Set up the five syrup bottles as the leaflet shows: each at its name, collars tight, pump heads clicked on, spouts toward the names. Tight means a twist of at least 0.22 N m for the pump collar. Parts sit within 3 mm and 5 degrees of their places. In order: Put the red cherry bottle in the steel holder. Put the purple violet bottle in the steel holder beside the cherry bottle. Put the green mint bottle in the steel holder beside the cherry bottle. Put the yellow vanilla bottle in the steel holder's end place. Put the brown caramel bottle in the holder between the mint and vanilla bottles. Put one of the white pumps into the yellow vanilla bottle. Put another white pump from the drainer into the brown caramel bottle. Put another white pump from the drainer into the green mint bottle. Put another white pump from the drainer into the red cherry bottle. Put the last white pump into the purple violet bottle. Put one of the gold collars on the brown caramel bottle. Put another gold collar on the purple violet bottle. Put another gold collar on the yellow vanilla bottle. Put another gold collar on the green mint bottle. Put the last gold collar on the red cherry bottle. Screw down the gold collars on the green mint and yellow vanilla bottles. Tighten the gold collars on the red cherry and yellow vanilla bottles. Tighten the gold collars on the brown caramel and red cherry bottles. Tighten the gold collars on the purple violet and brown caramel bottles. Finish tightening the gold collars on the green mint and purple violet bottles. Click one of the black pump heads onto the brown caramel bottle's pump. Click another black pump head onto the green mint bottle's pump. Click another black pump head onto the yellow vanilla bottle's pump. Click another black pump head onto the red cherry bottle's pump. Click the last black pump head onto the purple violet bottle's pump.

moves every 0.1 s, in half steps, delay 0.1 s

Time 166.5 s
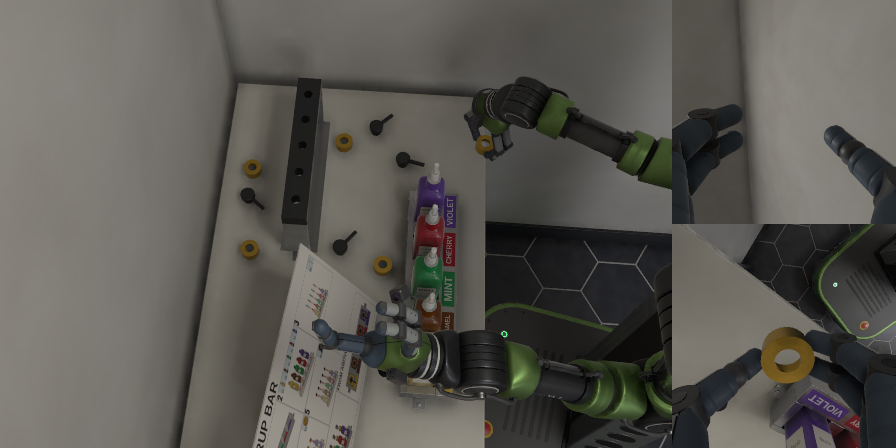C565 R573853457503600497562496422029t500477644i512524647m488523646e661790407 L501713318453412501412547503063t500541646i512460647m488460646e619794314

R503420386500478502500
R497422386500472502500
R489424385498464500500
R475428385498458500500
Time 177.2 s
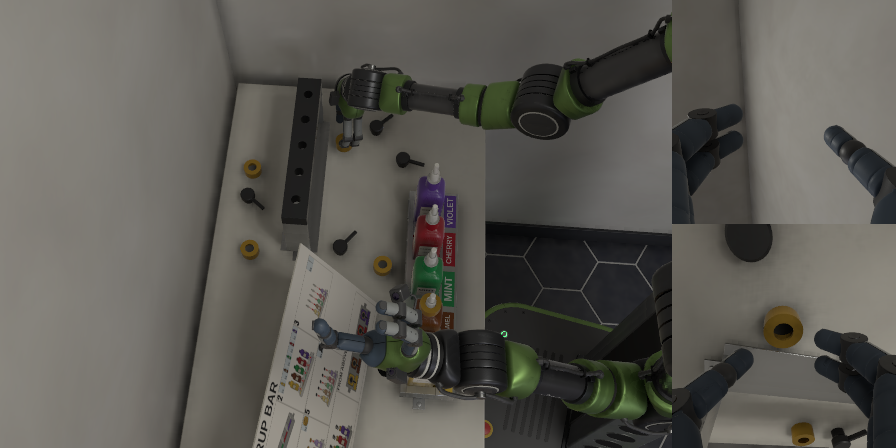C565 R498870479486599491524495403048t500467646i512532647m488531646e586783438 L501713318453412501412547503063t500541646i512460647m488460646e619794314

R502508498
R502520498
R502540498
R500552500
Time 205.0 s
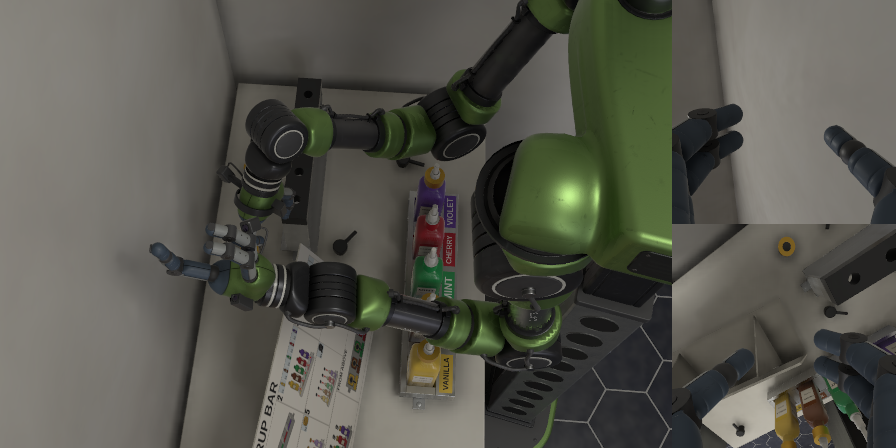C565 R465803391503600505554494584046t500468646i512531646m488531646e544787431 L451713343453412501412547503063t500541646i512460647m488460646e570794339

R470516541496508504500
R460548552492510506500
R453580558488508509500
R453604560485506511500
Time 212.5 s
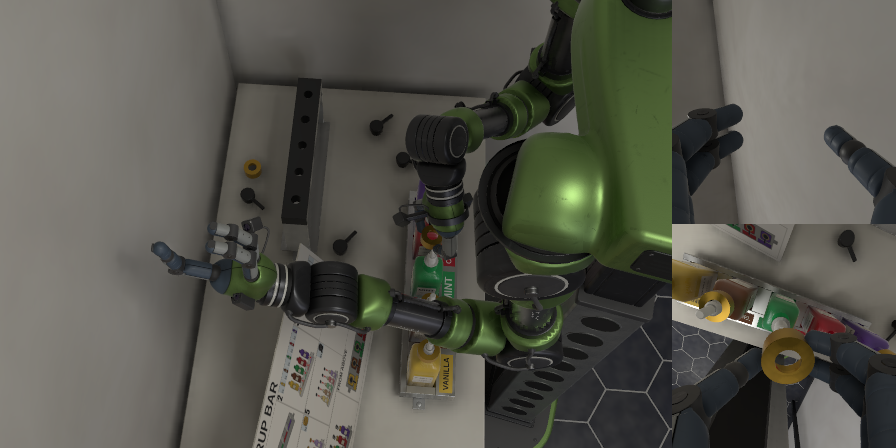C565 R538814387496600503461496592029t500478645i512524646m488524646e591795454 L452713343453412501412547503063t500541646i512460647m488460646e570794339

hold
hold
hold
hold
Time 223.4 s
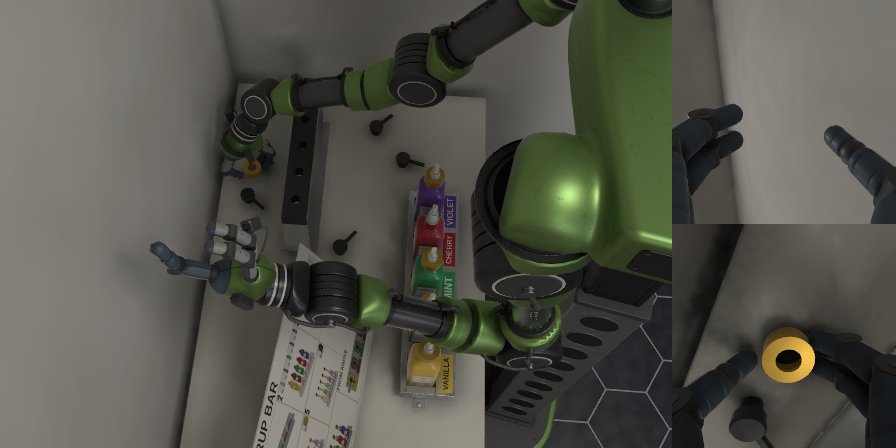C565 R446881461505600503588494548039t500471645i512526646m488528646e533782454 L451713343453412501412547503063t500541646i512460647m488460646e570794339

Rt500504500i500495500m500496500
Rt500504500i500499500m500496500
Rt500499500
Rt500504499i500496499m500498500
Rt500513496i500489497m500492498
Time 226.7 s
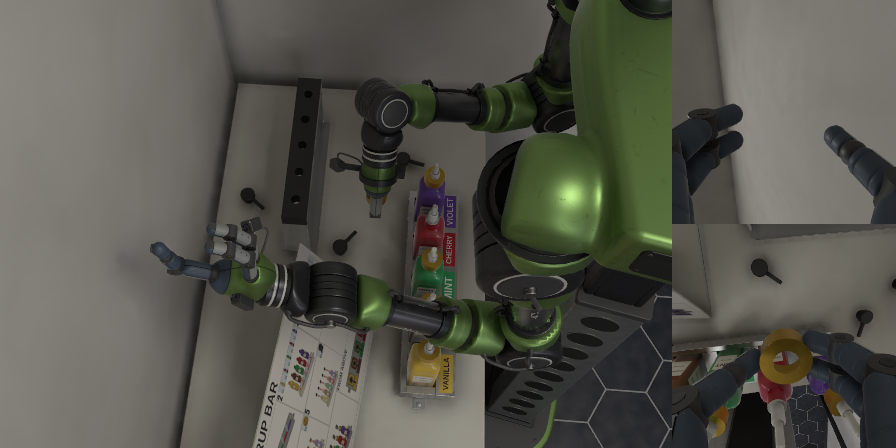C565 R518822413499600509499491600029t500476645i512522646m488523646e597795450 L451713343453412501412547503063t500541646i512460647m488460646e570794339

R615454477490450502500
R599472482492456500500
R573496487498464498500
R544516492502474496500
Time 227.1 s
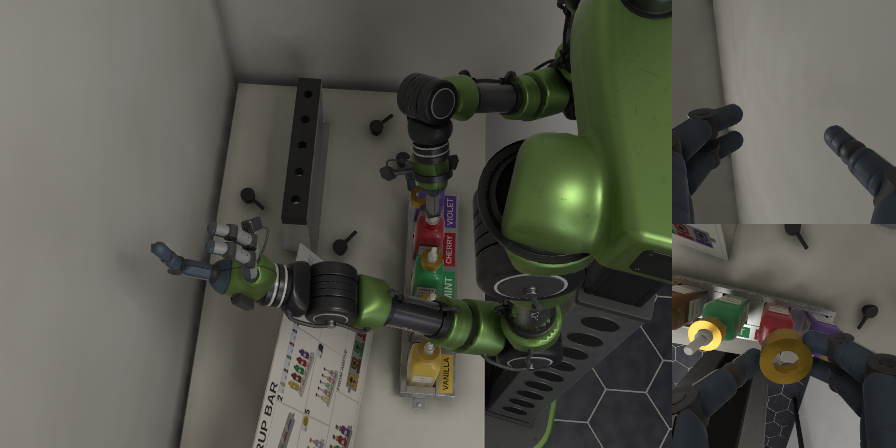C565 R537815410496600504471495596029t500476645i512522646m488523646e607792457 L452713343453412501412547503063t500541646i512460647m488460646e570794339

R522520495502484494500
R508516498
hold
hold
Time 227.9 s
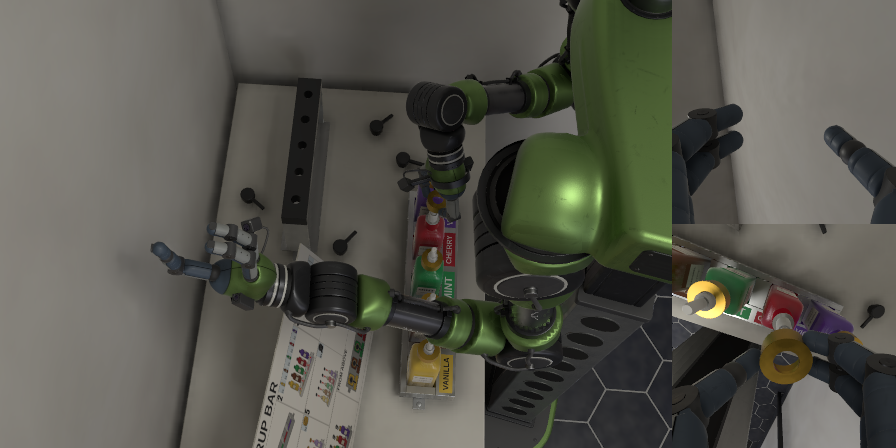C565 R541819409498600505462494592029t500476645i512522646m488523646e608792458 L452713343453412501412547503063t500541646i512460647m488460646e570794339

R500556502
R502556500
R502550500500500502500
R502540500
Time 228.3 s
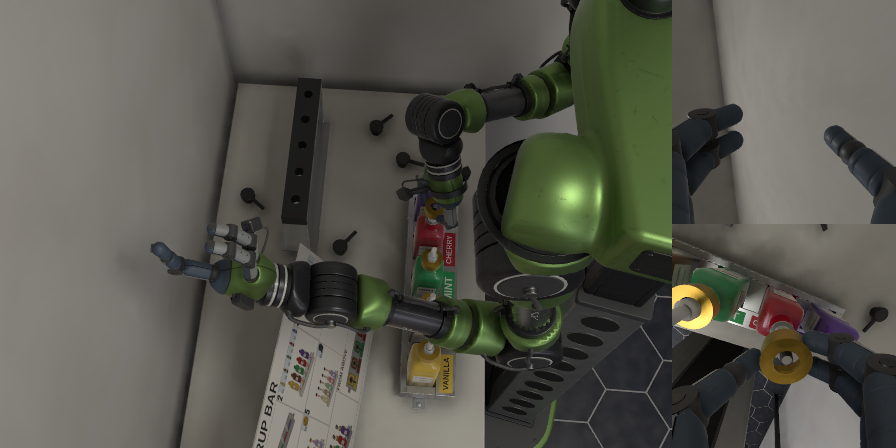C565 R541828409498600507462492592029t500476645i512522646m488523646e610791460 L452713343453412501412547503063t500541646i512460647m488460646e570794339

R502532500
R500528500
R500526500
R500524500
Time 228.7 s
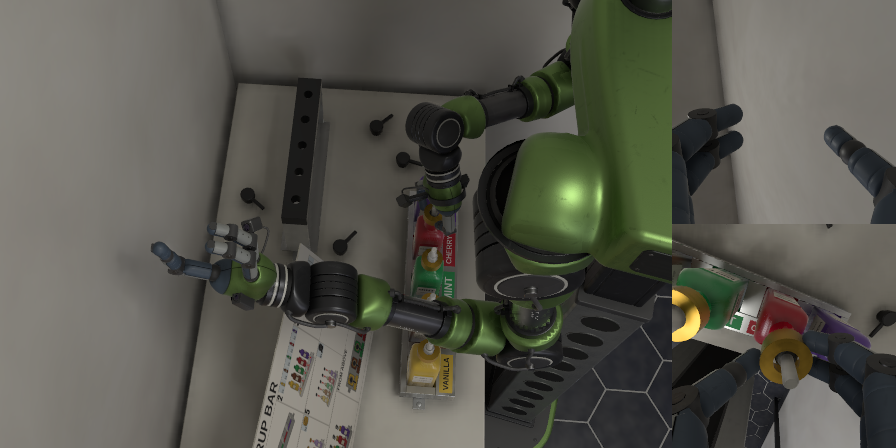C565 R541833409497600507462492592029t500476645i512522646m488523646e611790460 L452713343453412501412547503063t500541646i512460647m488460646e570794339

R502520500
hold
R502506500
hold
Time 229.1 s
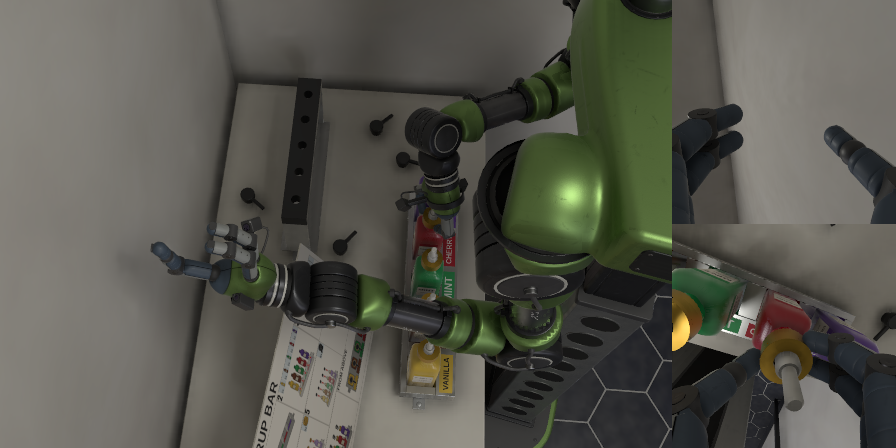C565 R541836409497600507462492592029t500476644i512522646m488523646e612790461 L452713343453412501412547503063t500541646i512460647m488460646e570794339

hold
R500502500500540500500
R500502500500578500500
R500502500500604500500
R500502502500606500500
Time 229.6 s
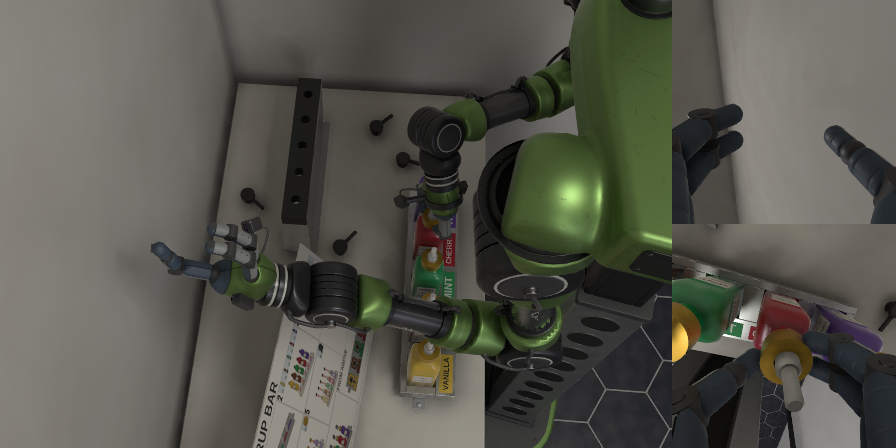C565 R540836409499600508487492599029t500476644i512522646m488523646e615789463 L452713343453412501412547503063t500541646i512460647m488460646e570794339

R502502502500600500500
R502502500500592502500
R502502500500586502500
R502502500500576502500
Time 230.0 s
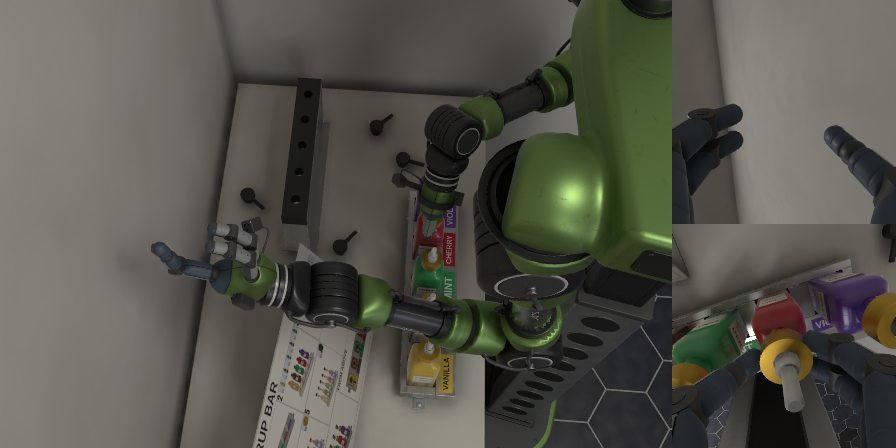C565 R540836409504600508542492590029t500476644i512522646m488523646e617786470 L452713343453412501412547503063t500541646i512460647m488460646e570794339

R500500500500554502500t500519494m500483494
hold
hold
hold
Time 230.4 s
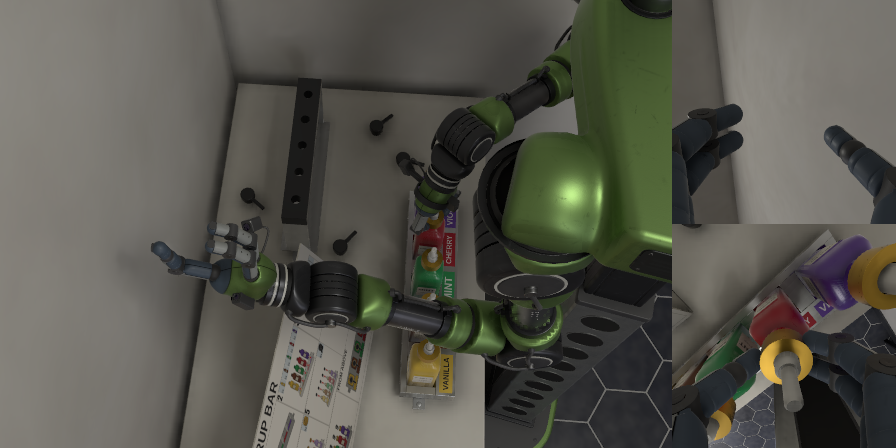C565 R540836409505600506566492575029t500476645i512522646m488523646e616785473 L452713343453412501412547503063t500541646i512460647m488460646e570794339

hold
Rt500514495i500487496m500487496
Rt500505499i500495499m500496499
Rt500499500i500501500m500501500
Rt500498500i500502500m500502500
Rt500497500i500503500m500503500
Rt500496500i500504500m500503500
Rt500493500i500508500m500507500
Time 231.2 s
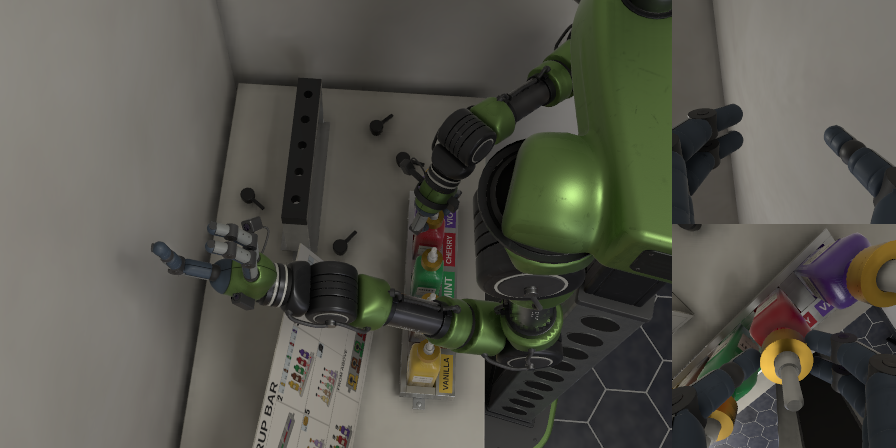C565 R540836409505600506567492574036t500473645i512526647m488527646e616785473 L452713343453412501412547503063t500541646i512460647m488460646e570794339

Rm500505500
R502500500i500504500
Rt500498501
R502498500
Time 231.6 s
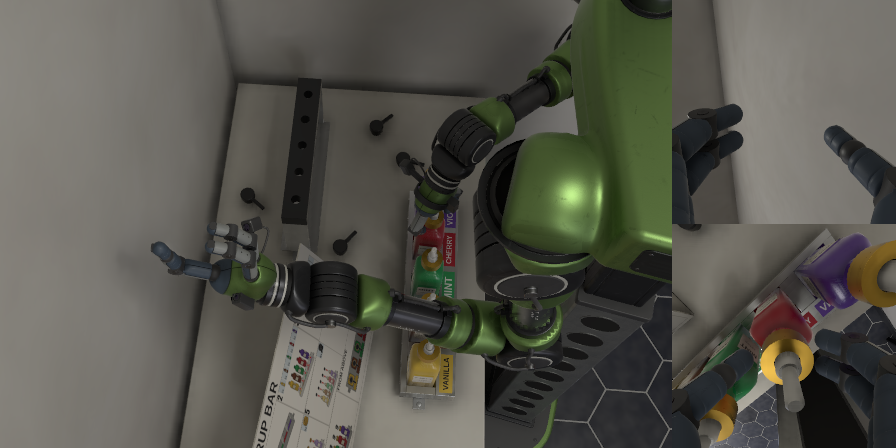C565 R540837409505600506567492574049t500466645i512532647m488532646e616785473 L452713343453412501412547503063t500541646i512460647m488460646e570794339

R502488500
R502470500
R502440498500496498500
R500414496502488498500
R497402488512464495500
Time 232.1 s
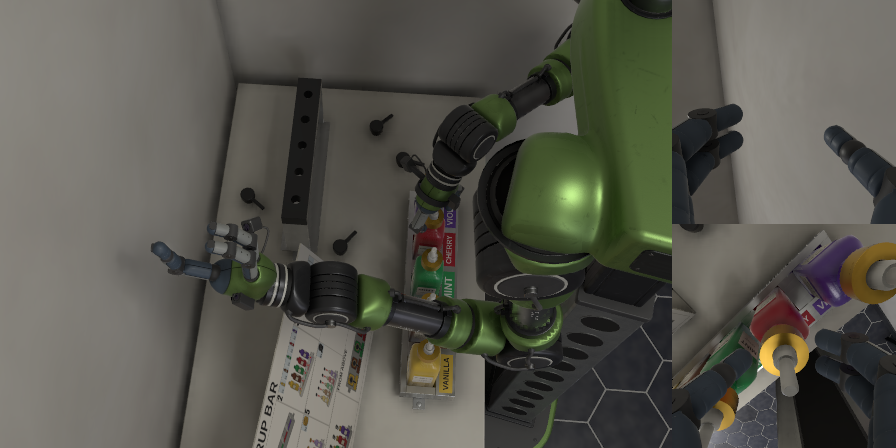C565 R541831409505600506566492575049t500466646i512532647m488532646e615786472 L452713343453412501412547503063t500541646i512460647m488460646e570794339

R493406480522436491500
R490422464528414489500
R486438449526402493500 L500500498
R489452435510400502500
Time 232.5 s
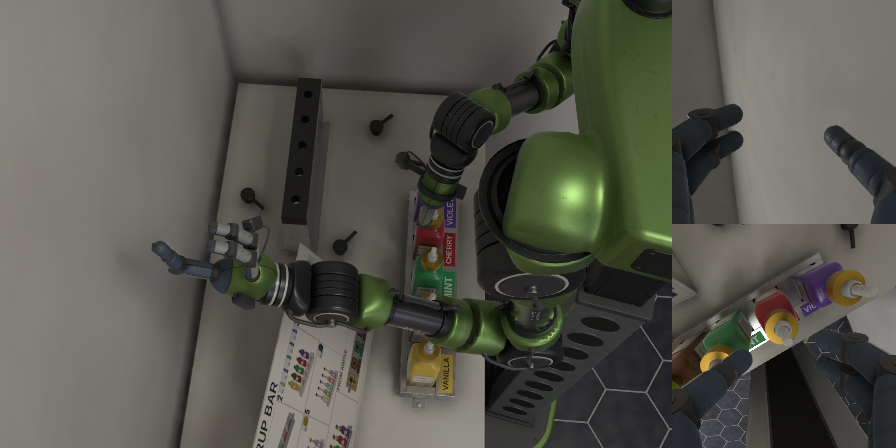C565 R539816406504598519535480592049t500466646i512532647m488532646e600793461 L452713343453412501412547503063t500541646i512460647m488460646e570794339

R491462430492402508500
R497476430478416507500
R499492434476432503500
R500510452484456497500
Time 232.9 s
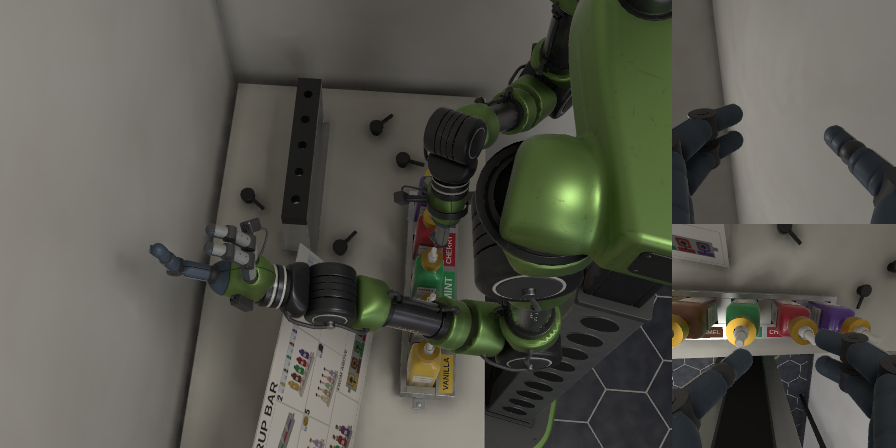C565 R537810394490598515483484597049t500466646i512532647m488532646e592795455 L451713343453412501412547503063t500541646i512460647m488460646e570794339

R499520470494476494500
R501518486
R500510494500496496500
hold
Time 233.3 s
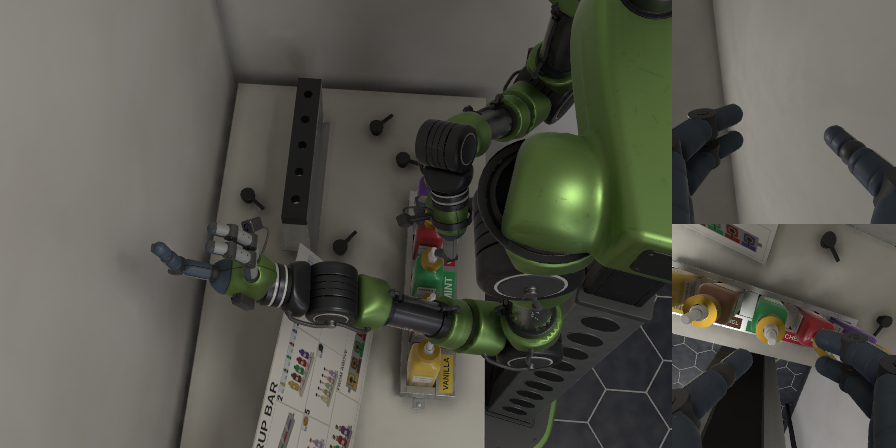C565 R537812389491599509468488594049t500466646i512532647m488532646e591795454 L452713343453412501412547503063t500541646i512460647m488460646e570794339

hold
hold
R502494500 L504494500
R502480500e500482500 L502480500e500482500
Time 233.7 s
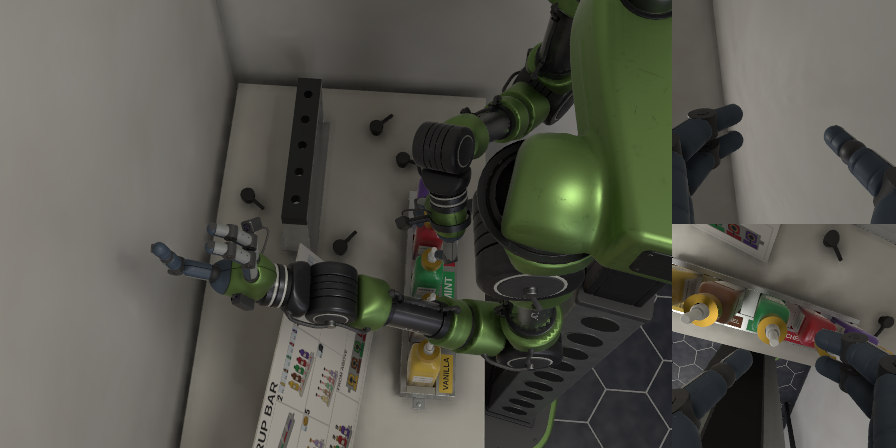C565 R537813389492599509468489594049t500466646i512532647m488532646e590796453 L452713343453412501412547503063t500541646i512460647m488460646e570794339

R502462500e500464500 L502462500e500464500
R502448500e502448502 L502446500e500448500
R502446500e502444502 L504444500e500444500
R502452500e502448502 L504452500e502448500
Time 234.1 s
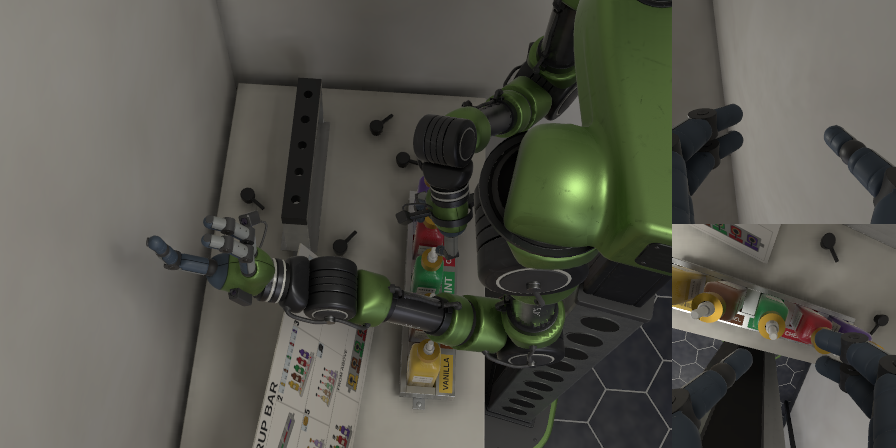C565 R537805389492599509468489594049t500466646i512532647m488532646e590789453 L452705343453412501412547503063t500541646i512460647m488460646e569787339

R502470500e502466502 L504468500e502466500
hold
hold
hold
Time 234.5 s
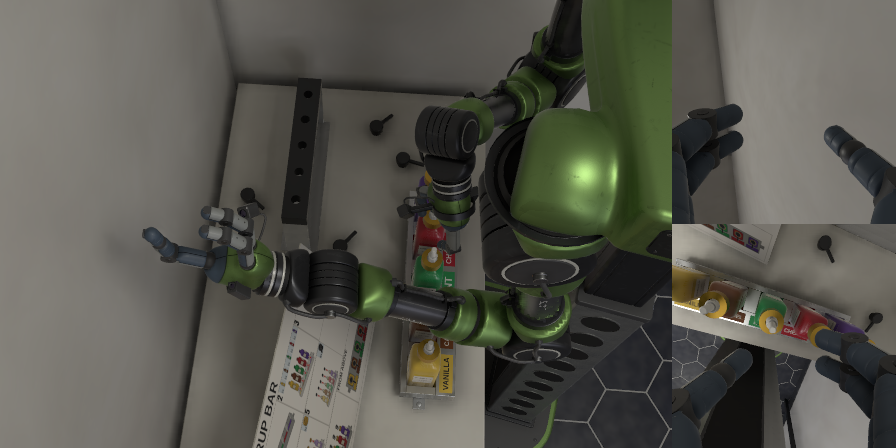C565 R537802389492599509468489594049t500466646i512532647m488532646e591784454 L452702343453412501412547503063t500541646i512460647m488460646e570783339

R504490500498498502500t500501500i500499500 L500508506496500496500t500495500i500505500m500505500
R508484496494494504500 L500524510492498490500
R514490491494484506500 L497550520487498477500t500495500i500505500m500505500
R519504487496476506500 L497574528479496467500t500495500i500505500m500505500
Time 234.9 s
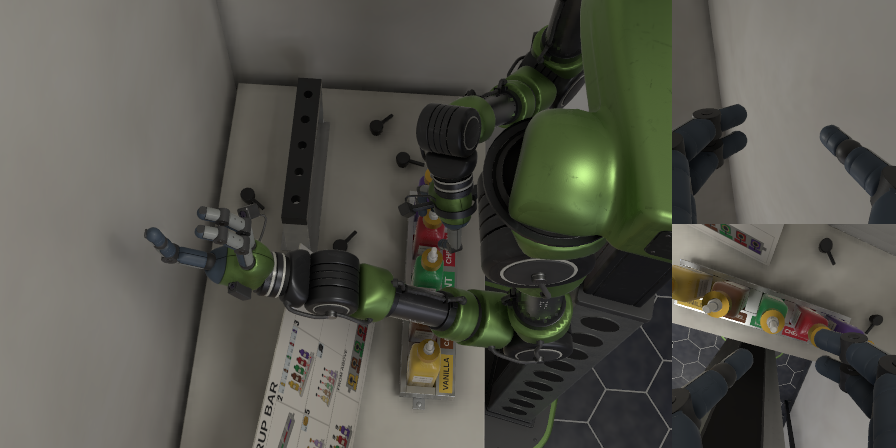C565 R538800388490599506465490593048t500467646i512532647m488532646e591784454 L451705344448414504414552501055t500536646i512464647m488465646e572782339

R516534491500462506500 L500598536472496459500t500495499
R510560496502452506500 L504616536466496452500t500485496i500512498m500511498
R504590502504438506500 L512626537464496450500t500495499i500504499m500504499
R502606506506428506500 L519630533462498448500t500503501i500499500m500499500
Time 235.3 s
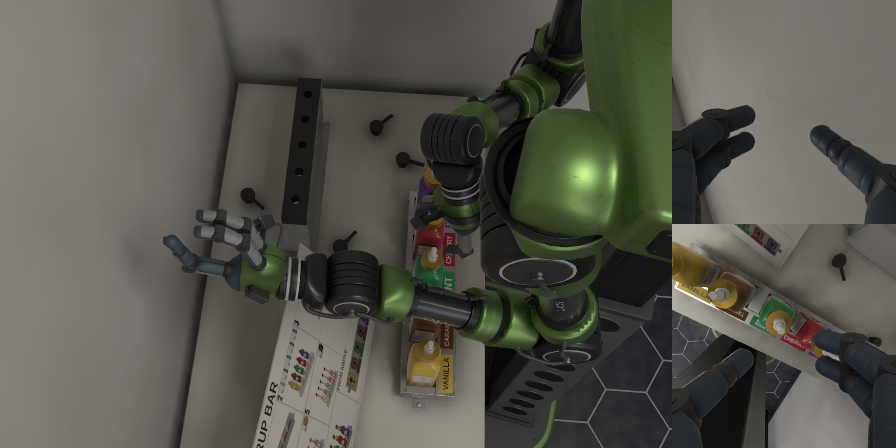C565 R539808387485599504443488581048t500467646i512531647m488532646e593784457 L451724350428432516430571488035t500525644i512473646m488473645e584779337

R502614504512422499500 L529630529462500450500m500496501
R502610502520422493500 L535630524462502450500
R500600500518428493500 L543628520462502450500
R500586500512436495500 L547626514462502450500
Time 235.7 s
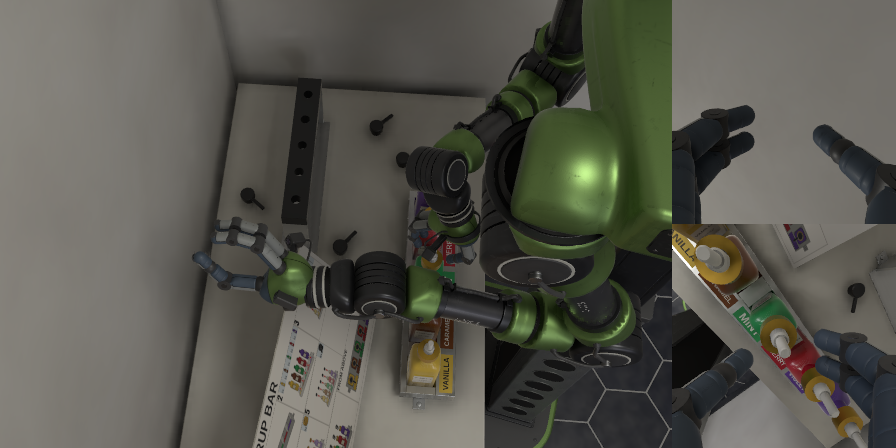C565 R539827387485599506413484547048t500467646i512531647m488532646e591784454 L455747355413461528453583471046t500532646i512469646m488469646e596773334

R500564500504452498500 L556624508460504452500
R502544500500468498500 L560622507460506452500
R502522502500482500500 L566620503458508452500
L568616501458510452500
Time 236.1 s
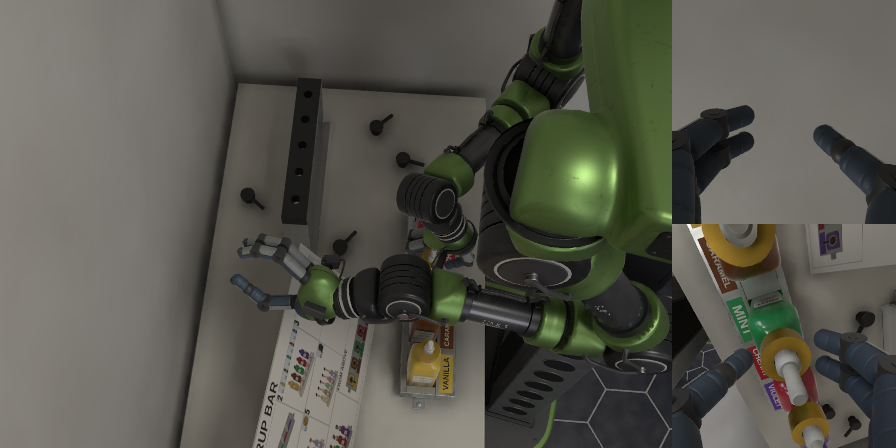C565 R539836387485599504405484526048t500467646i512531647m488532646e589785453 L465769356407494536476584452046t500532646i512469646m488469646e605767330

L572614493456512452500
R500500500 L577612489454514452500
L581608484454516452500
L585602480454516450500
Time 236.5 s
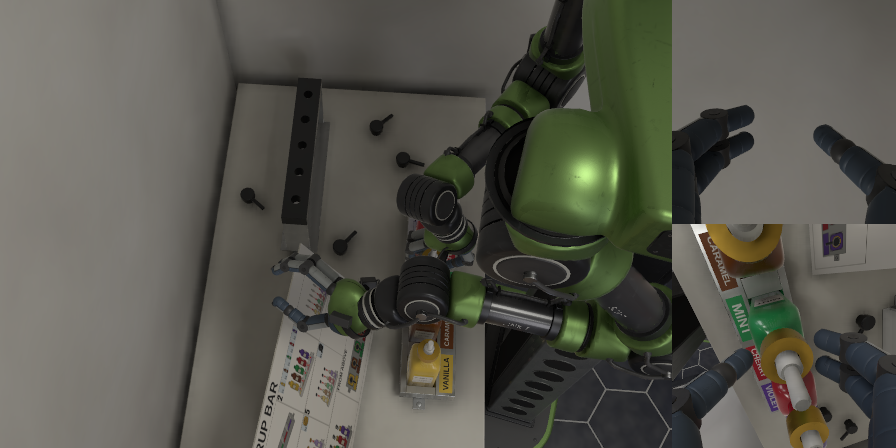C565 R539836387485599504404484524048t500467646i512531647m488532646e589785453 L478789355413529540493573432046t500532646i512469646m488469646e612761326

L589596476454518450500
L593592474452522448500
L597584470452526444500
L603578470452528442500
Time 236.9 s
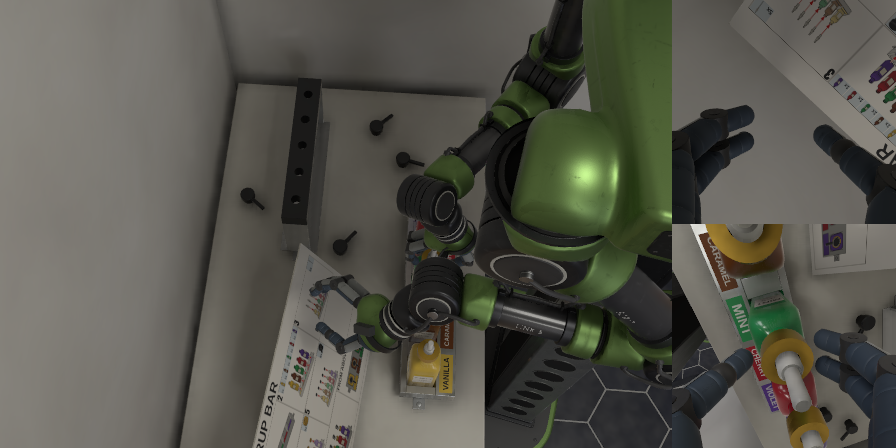C565 R540836387485599504404484525048t500467646i512531647m488532646e589785453 L493805350432563537503553415046t500532646i512469646m488469646e614758322

L609564471455534436500
L615554475455540432500
L619536481459546426500
L621522487461550422500
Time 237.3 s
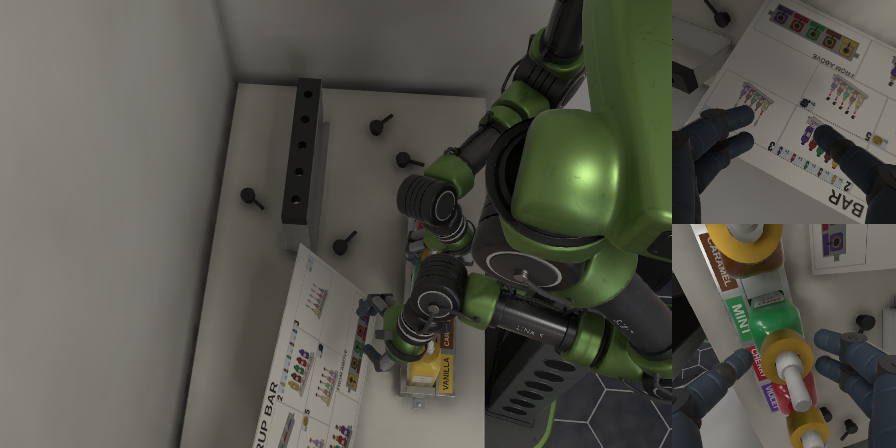C565 R540836387485599504404484525048t500467646i512531647m488532646e589785453 L513816346468591527498528404046t500532646i512469646m488469646e611758315

L613516491469546425500
L600518494477536433500
L574526495484518449500
L548534496491498468500
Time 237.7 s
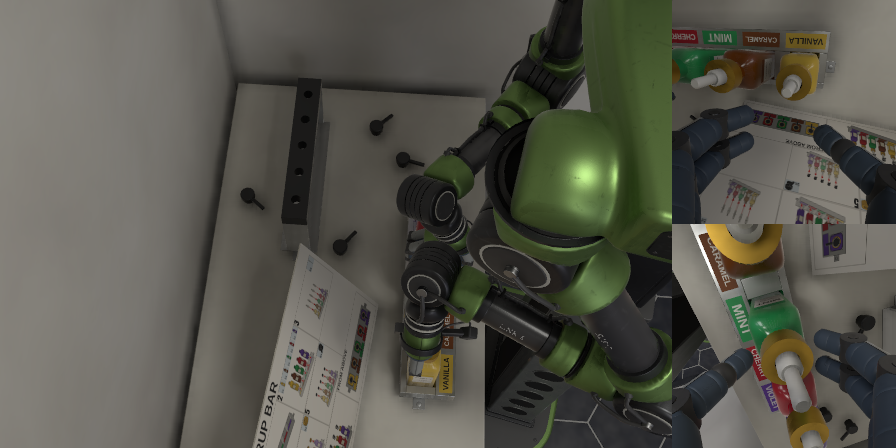C565 R539836387485599504404484525048t500467646i512531647m488532646e589785453 L532819343511598515485517403046t500532646i512469646m488469646e603763308

L524546497497470484500
L510558498498444494500
L504566500500424498500
L502568500500418498500
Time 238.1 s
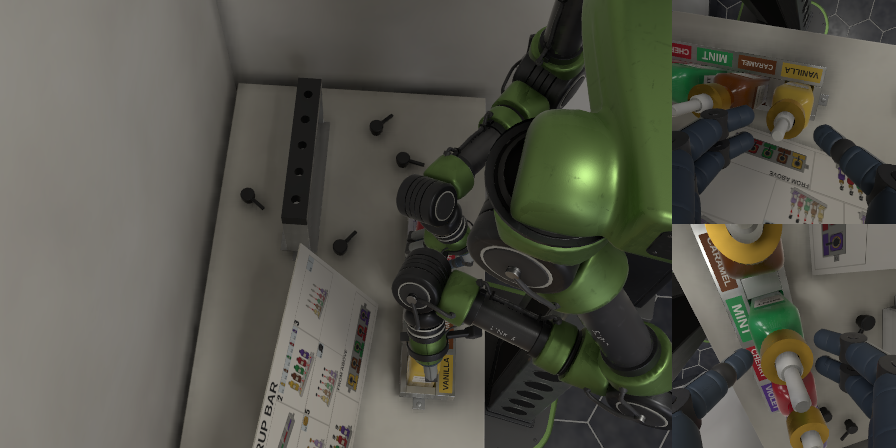C565 R539836387485599504404484525048t500467646i512531647m488532646e589785453 L535828343514598517511515402046t500532646i512469646m488469646e604765315

L502556500500430500500
L500540502500450500500
L500522502500472500500
L500510500
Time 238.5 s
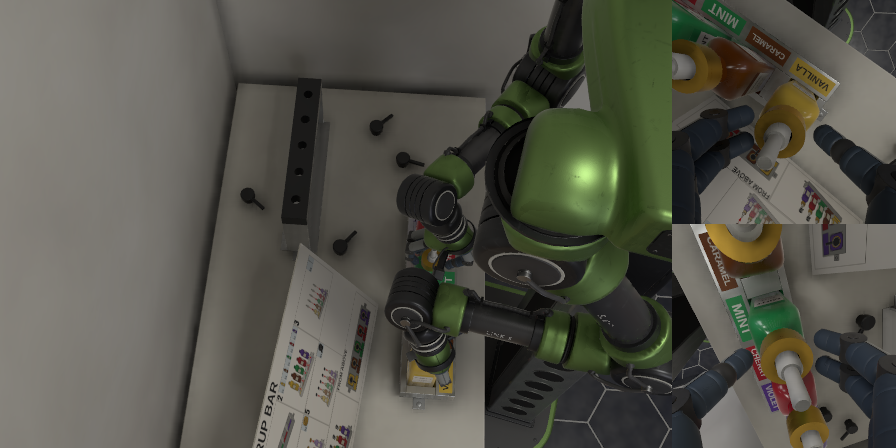C565 R539836388485599504404484525048t500467646i512531647m488532646e589785453 L535836343508598521543516411046t500532646i512469646m488469646e605766324

hold
hold
hold
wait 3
L498500502
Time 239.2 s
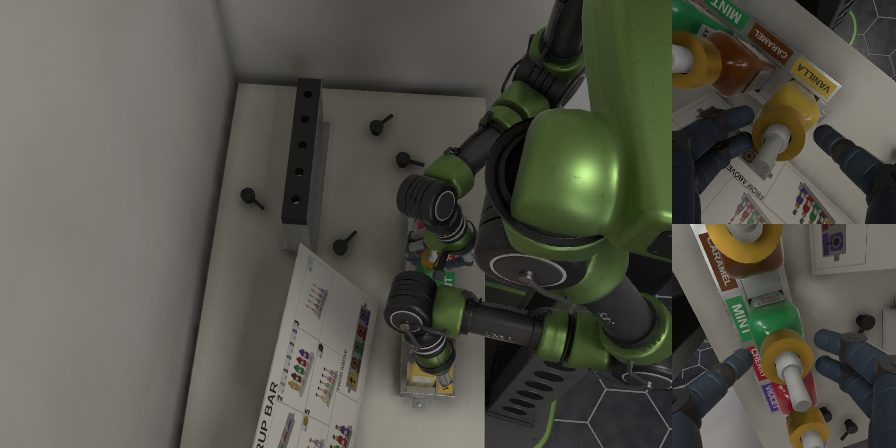C565 R539836387485599504404484525048t500467646i512531647m488532646e589785453 L535837343507598521545516412046t500532646i512469646m488469646e605766325

hold
hold
hold
R500500500500502500500t500505500i500496500m500496501 Lt500496500i500504500m500504500
Rt500506500i500495500 Lt500495500
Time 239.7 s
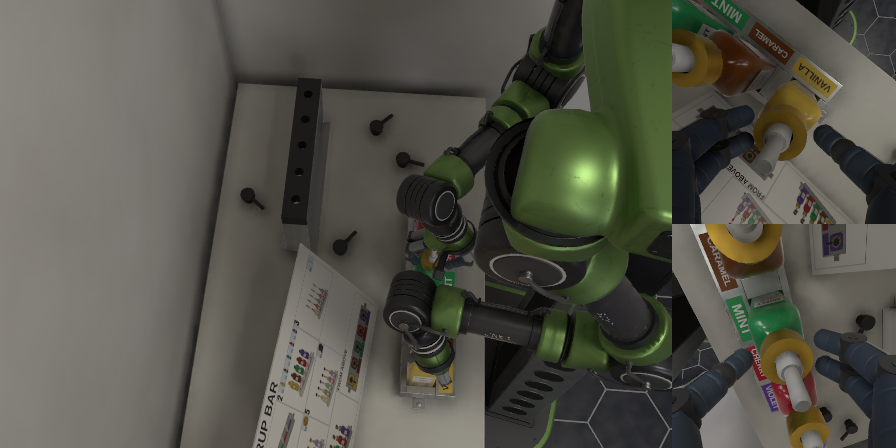C565 R539836387485599504404484525046t500468646i512531647m488531646e589785453 L535837343507597521545516412045t500531646i512469646m488470646e605766325

Rt500506500i500495500m500495500 L500498500500502500500t500495500i500504500m500505500
R500500502500502500500t500505500i500495500m500494500 Lt500496500i500504500m500504500
Rt500509497i500494498m500493498 Lt500496499i500502500m500502500
R500500502500510500500t500501500i500498500m500497500 L500500500500510500500t500487496i500510498m500509498
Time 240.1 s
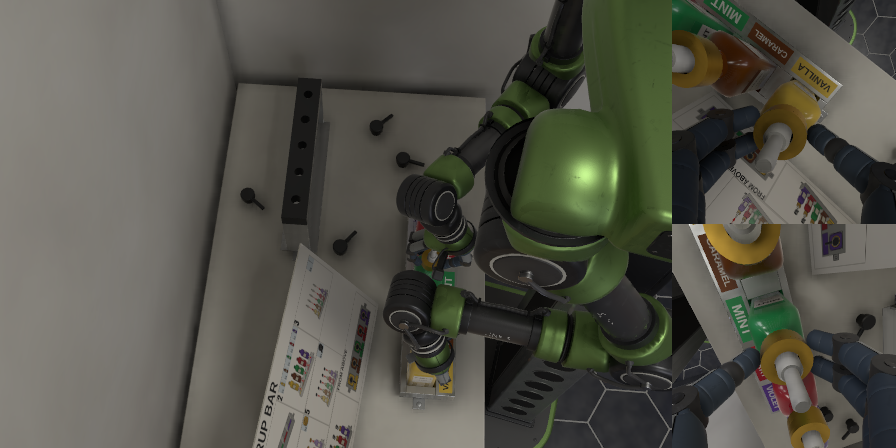C565 R539836387485599504405484526033t500475646i512525646m488525647e589785453 L535837343508597521544516412035t500526645i512473646m488474646e605766325

R498500498500544500500t500504499i500498500m500497499 L498500502500546500500t500479492i500516495m500515495
R498500498500586500500t500508498i500495499m500494499 L498500502500588500500i500516495m500515495
R496500496500620500500t500513496i500492498m500491498 L496500504500622500500t500483494i500515496m500514496
R498500496498634500500t500511497i500493498m500493498 L496500504500636500500t500486496i500513497m500511498
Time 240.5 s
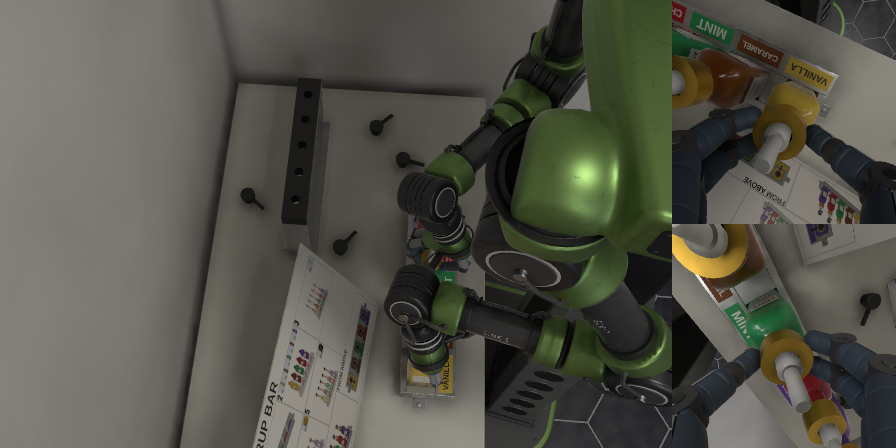C565 R539837387487599510422484560031t500476645i512524646m488524646e591784455 L535837343515597516506516401030t500523644i512475646m488476646e602766316

R496498496498634502500t500509497 L498500504500640502500
R496500498498632502500t500508498i500494499m500494499 L498500504500640502500m500512497
R496498500498624502500t500506499i500495499m500495499 L500500506500640502500t500487496i500512497m500511497
R496500500498618502500 L500500504500632500500t500488496i500511497m500510497
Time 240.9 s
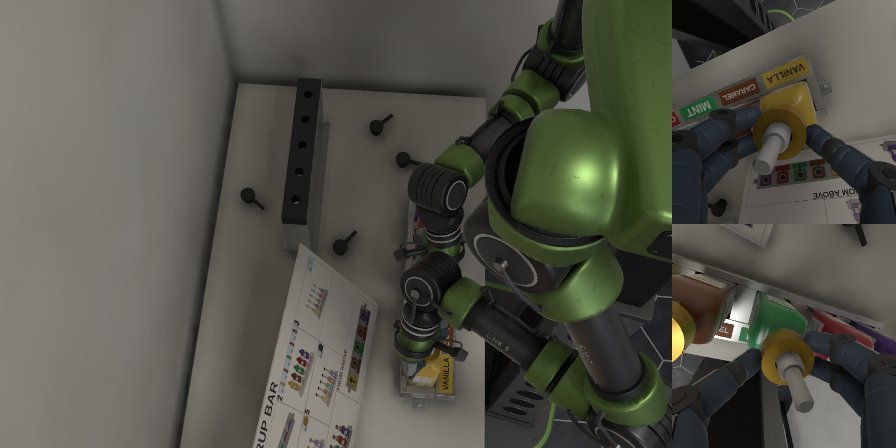C565 R538837387498599516486484598031t500476645i512524646m488525647e595783459 L534837344522597500432516428031t500523645i512475646m488476646e593763297

R496500500498612500500t500505499i500496499m500496499 L500500504500596500500t500490497i500510497m500509497
R496500500500602500500i500497499 Lm500508498
R498498500500570500500t500504499m500497499 Lt500491498i500509498
R500498500500538502500t500503499i500497499 Lt500494499i500507499m500505499
